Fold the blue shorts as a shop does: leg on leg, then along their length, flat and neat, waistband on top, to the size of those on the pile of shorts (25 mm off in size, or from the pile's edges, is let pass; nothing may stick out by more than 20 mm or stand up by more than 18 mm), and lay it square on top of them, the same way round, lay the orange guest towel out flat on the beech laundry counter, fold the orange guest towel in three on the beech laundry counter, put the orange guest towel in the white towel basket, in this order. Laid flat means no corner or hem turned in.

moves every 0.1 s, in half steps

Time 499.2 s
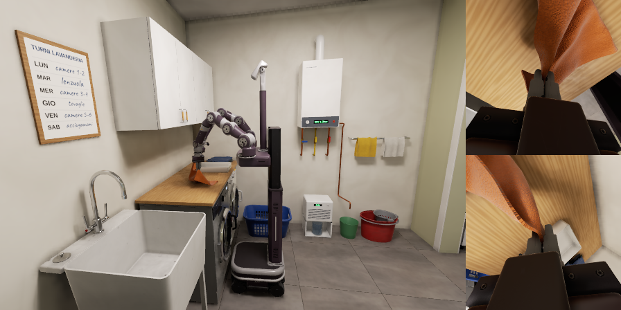C511 R413600736468588534423455545007e478496713 L425616673496600500593503536006e465505650

R550478480499492489500 L521454449499514499500
R549478482498492490500 L521454452499514501500
R547478483498492490500 L522456455499512501500
R547478483498492490500 L523456459497512500500
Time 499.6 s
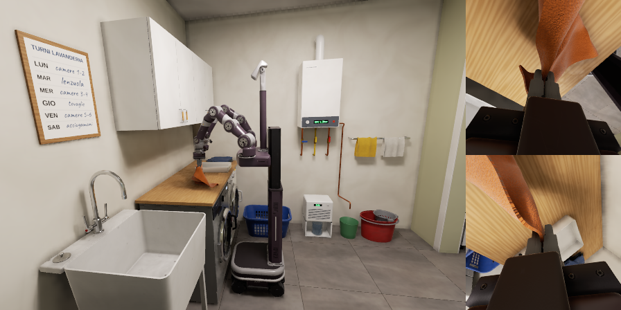C511 R423596733472591532418460541007e484490712 L429607663496600501596504527006e470495643

R544476483498492490500 L522458463497514500500
R543476485498492490500 L521460468500514500500
R542478486498492490500 L521462470500512500500
R542478486500494492500 L522464472499510499500
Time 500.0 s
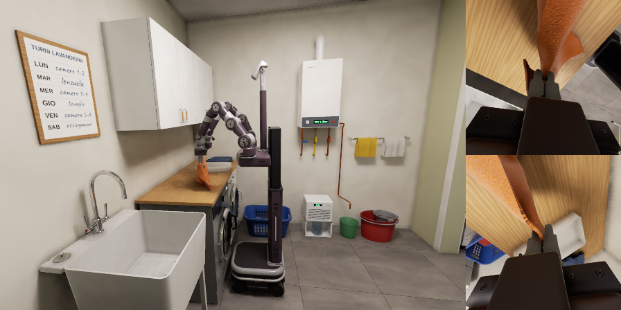C511 R432591730476593529413466536007e490484711 L433599657495600501598504518006e476487638

R542476486498496493500 L523464475497508500500
R543474488498496493500 L525462474499508501500
R545474486498494493500 L527462476500508500500
R545472486500494494500 L528462474500508500500
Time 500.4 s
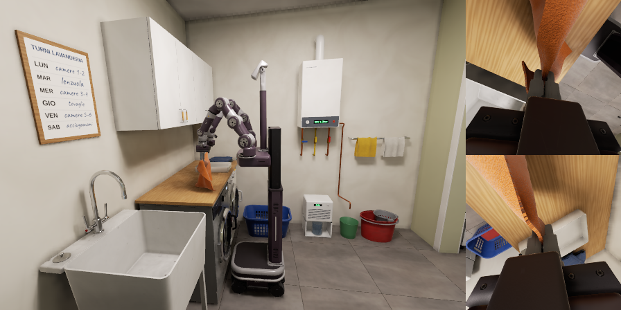C511 R440586727479594527410470533007e498479710 L438592651495600501599505512006e483481633

R545472486500496494500 L528462474499508499500
R543472488498496493500 L527464476497508500500
R543472488498494493500 L528464477499508501500
R543470488498494493500 L528464477500508500500
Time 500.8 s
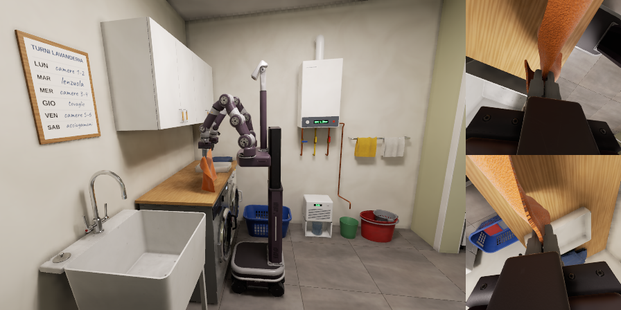C511 R449581724481595526408474530007e507475709 L444584646494600500600506506006e491476629

R545470486500496494500 L530464478500508500500
R542472486500496494500 L529464480500508500500
R540472488498496493500 L529466480499508499500
R540472488498494493500 L527468479499508499500
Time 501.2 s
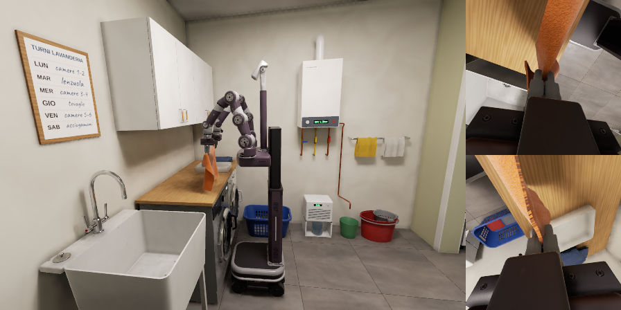C511 R457575722484595525406477527007e517472709 L449577642494600501600506501006e500472624

R539472489498494493500 L526468480499508501500
R539474489500496492500 L527468481499508501500
R536474489500496492500 L526470483500508500500
R533474490500496494500 L525474484499508499500
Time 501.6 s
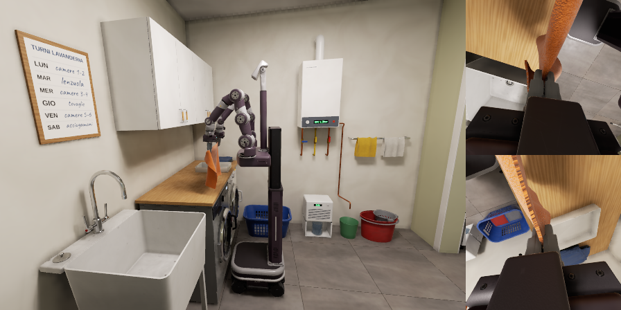C511 R465569720488596524404482523007e525470709 L454571638493600501600507495006e509469621

R532476491500494494500 L522476485499508499500
R531480493498494493500 L522476485499508501500
R528482493498496493500 L519478485499508501500
R525482493498496493500 L518480486499508499500
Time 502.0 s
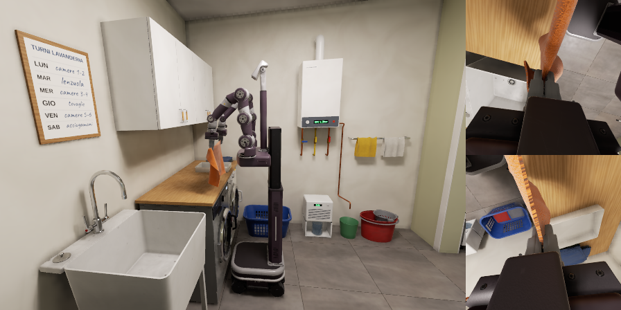C511 R470566718490597523403485520007e533469709 L458567636493600501599507490006e517468618

R521484495498496493500 L515482489499508499500
R517486496500496494500 L512484492500508500500
R510492498 L505490494499506501500
R506496500500498497500
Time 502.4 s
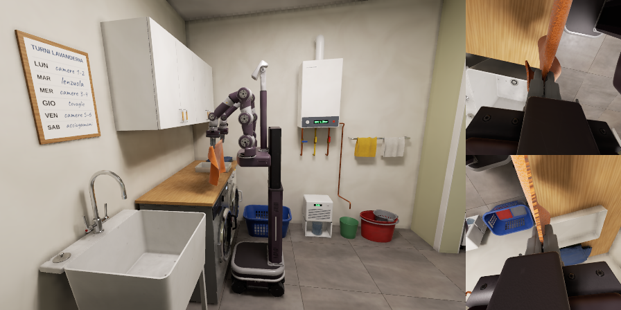C511 R475563717493597522402489517007e536469710 L461563634493600502598507484006e521468617

L501500499
hold
hold
hold
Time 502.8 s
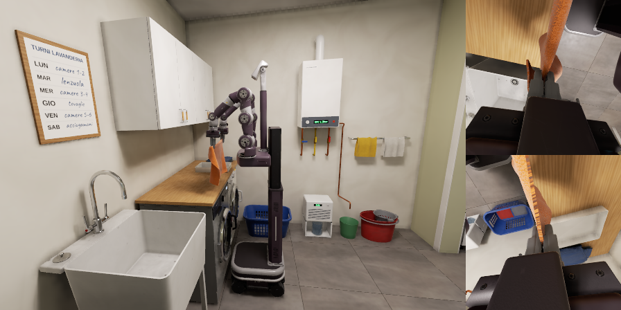C511 R475563717494597522402490516007e536469710 L461563634493600501598507484006e521468617

hold
hold
hold
hold
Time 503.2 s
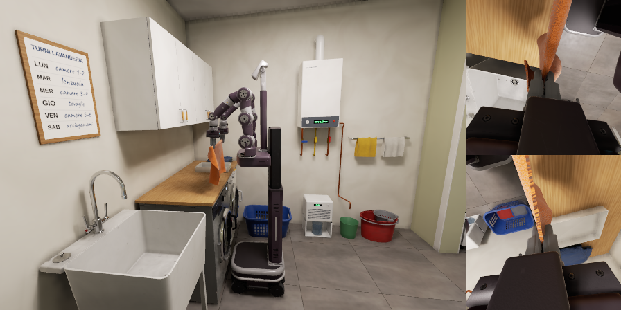C511 R475563717494597522402490516007e536469710 L461563634493600501598507484006e521468617

hold
hold
hold
hold
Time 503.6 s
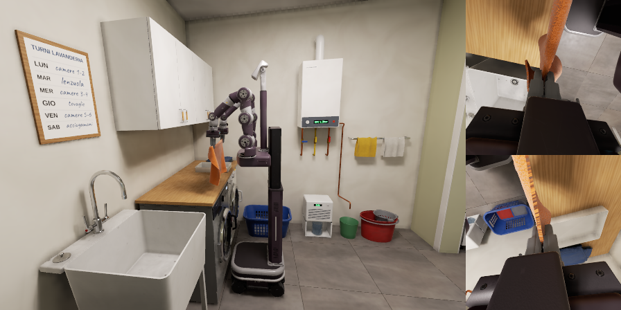C511 R475563717494597522402490516007e536469710 L461563634493600501598507484006e521468617

hold
hold
hold
hold
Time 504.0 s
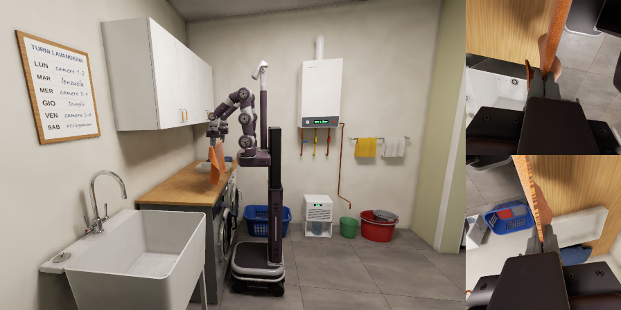C511 R475563717494597522402490516007e536469710 L461563634493600501598507484006e521468617

hold
hold
hold
hold
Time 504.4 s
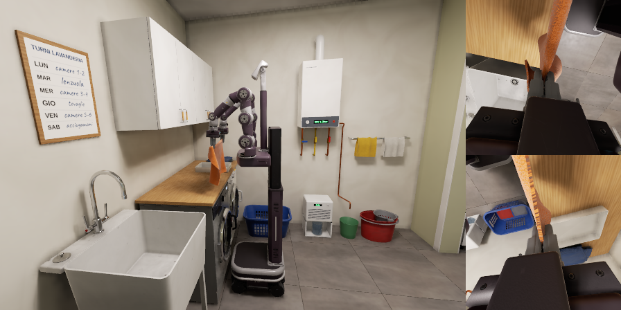C511 R475563717494597522402490516007e536469710 L461563634493600501598507484006e521468617

hold
hold
hold
hold
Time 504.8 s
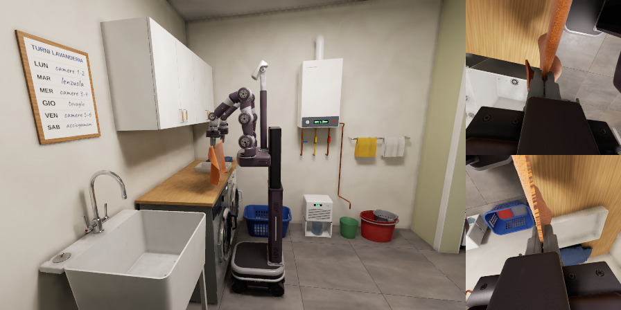C511 R475563717494597522402490516007e536469710 L461563634493600501598507484006e521468617

hold
hold
hold
hold
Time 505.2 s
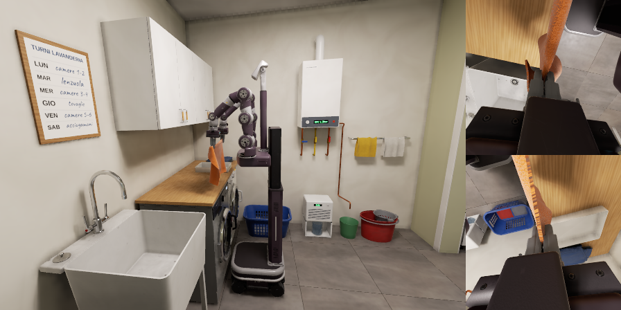C511 R475563717494597522402490516007e536469710 L461563634493600501598507484006e521468617

hold
hold
hold
hold
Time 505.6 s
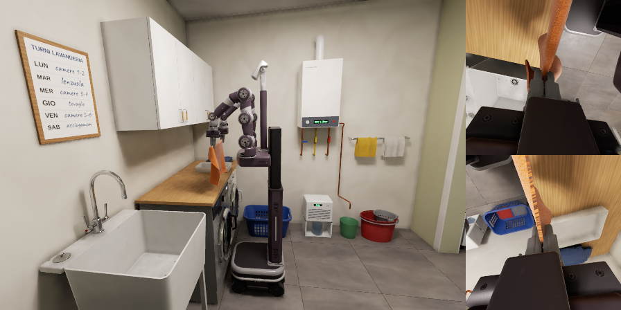C511 R475563717494597522402490516007e536469710 L461563634493600501598507484006e521468617

hold
hold
hold
R496498502 L497500497
R492500500500500503500 L494500497
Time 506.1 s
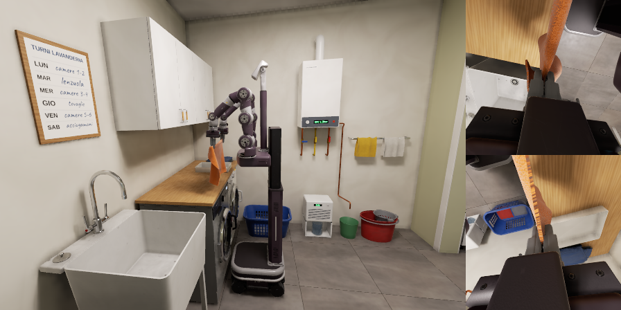C511 R475563717494597522402490516007e536469710 L461563634493600501598507484006e521468617

R486500501502500504500 L487502496500500503500
R482502500500500506500 L481502497500500506500
R474502499502500507500 L474502496500500508500
R467502498500500508500 L469504496500500508500
